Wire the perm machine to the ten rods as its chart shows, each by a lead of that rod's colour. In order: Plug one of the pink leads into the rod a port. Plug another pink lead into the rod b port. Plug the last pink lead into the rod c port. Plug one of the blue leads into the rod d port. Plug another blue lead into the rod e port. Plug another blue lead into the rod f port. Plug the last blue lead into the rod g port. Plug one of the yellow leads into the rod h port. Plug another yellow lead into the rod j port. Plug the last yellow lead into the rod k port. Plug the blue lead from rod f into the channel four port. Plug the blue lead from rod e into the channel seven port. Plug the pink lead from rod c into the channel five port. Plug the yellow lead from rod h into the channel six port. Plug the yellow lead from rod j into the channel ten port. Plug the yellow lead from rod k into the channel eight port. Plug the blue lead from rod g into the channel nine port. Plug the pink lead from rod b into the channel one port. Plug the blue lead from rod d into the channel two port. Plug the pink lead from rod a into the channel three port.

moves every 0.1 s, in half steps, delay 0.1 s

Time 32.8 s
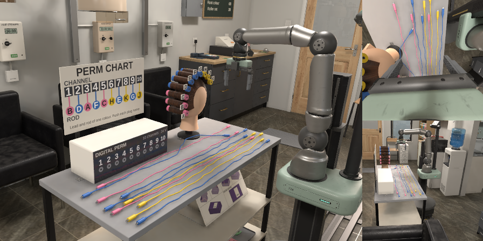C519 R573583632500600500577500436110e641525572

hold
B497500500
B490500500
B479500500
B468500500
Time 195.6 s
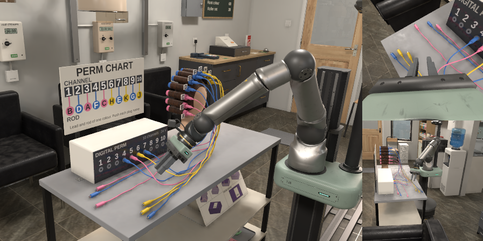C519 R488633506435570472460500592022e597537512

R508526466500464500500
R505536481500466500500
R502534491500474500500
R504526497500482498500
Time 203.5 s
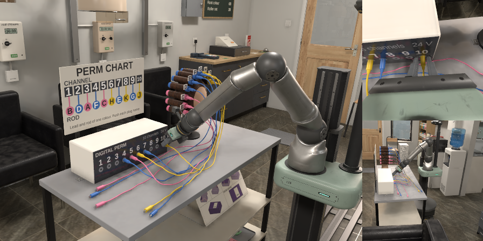C519 R492641590446571545564500577022e582539526

R540458464500494500500
R548454451500486500500
R533468435500476500500
R509490425500466500500
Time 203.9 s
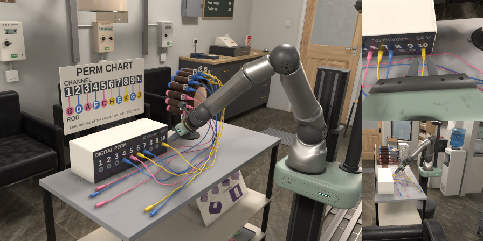C519 R500631581442571541557500582022e596531523

R493502420500462500500
R490502414500462500500
R488502415500462500500
R488502415500462500500
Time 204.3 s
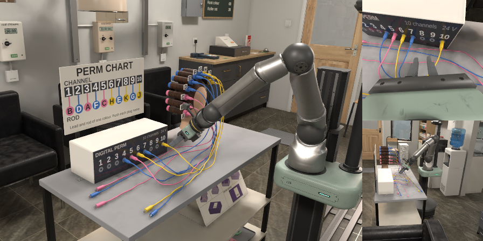C519 R499631563433571523532500595022e600532517

R488502413500462500500
R488502413500462500500
R488502415500462498500
R488500415498462500500
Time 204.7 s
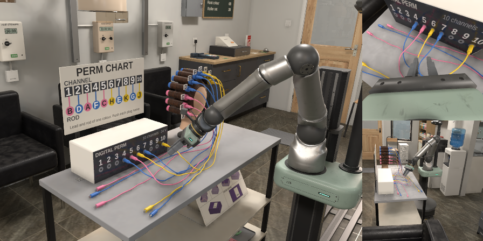C519 R496632544429571503503499600022e602532515

R488500413498462500500
R490502412500462500500
R489500417500462500500
R490502414500462500500
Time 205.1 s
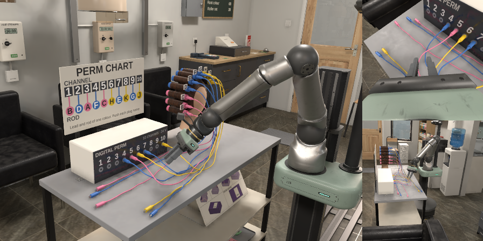C519 R494632524432571482474500597022e601533515

R488502415498462500500
R490502414498462500500
R491502416500462500500
R491508420500462500500
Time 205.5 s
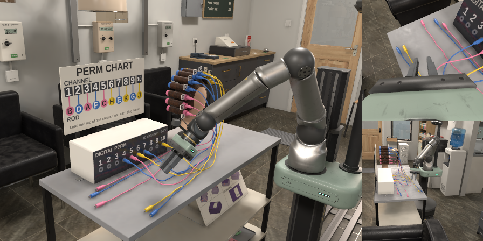C519 R492632505440571463448500585022e597536513

R493522438500464500500
R495534460498466500500
R498536478498474500500
R499532492500482500500
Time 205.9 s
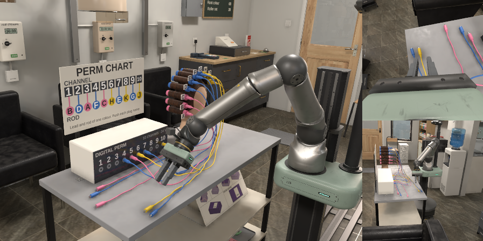C519 R490638493452571448427500568022e589543511

R502518498500490500500
hold
hold
hold
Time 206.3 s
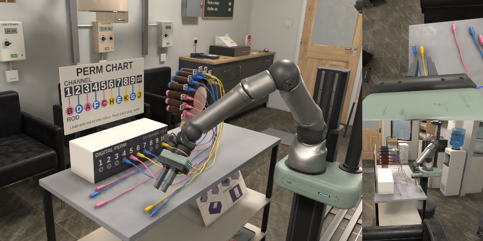C519 R490641493455571446423500564022e587544511

hold
hold
R490508490
R479516475500498500500
R473522466500496500500
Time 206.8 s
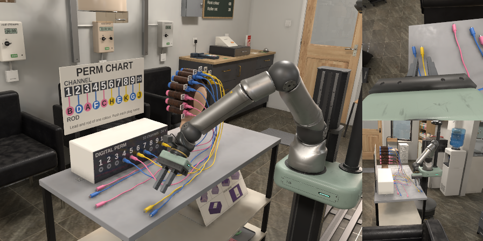C519 R488643490455571445423500563022e586547510

R471522465500496500500
R473524466500496500500
R479526473500496500500
R487522484
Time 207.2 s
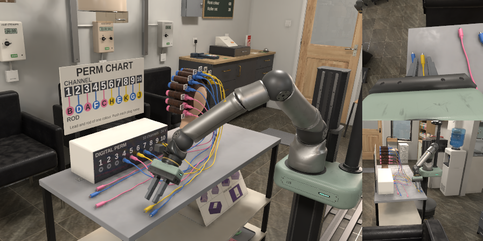C519 R482648483457571444421500561022e581554507

R494518491
R499516496
R500516500
hold
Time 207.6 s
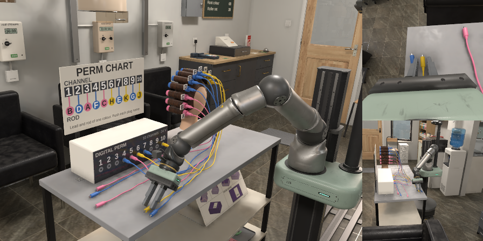C519 R482652482457571444420500561022e579557506

hold
R500500500
R500500500500500500478
hold
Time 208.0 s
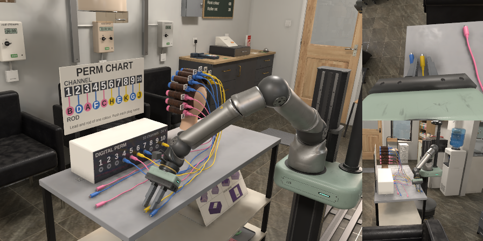C519 R482653482457571444420500561012e579557506

R500500500
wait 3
R500484500500506500500
R500466500500514500500
R499448504500524500500e539468491
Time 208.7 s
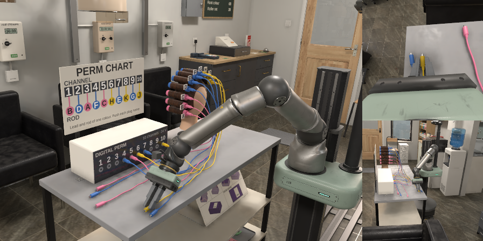C519 R482650482455571445423500563012e581554506

R498438509500530500500
R502442522500534500500
R505454540500536500500
R508472557500536500500
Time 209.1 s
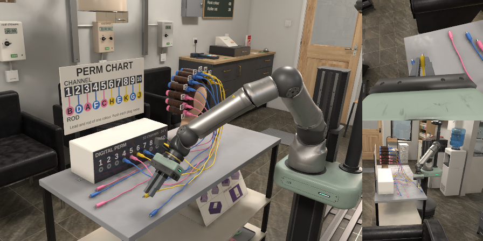C519 R482638486444571457439500580012e591545506

R511486569502536500500
R512496579502536500500
R515500583500536500500
R514500585500536500500
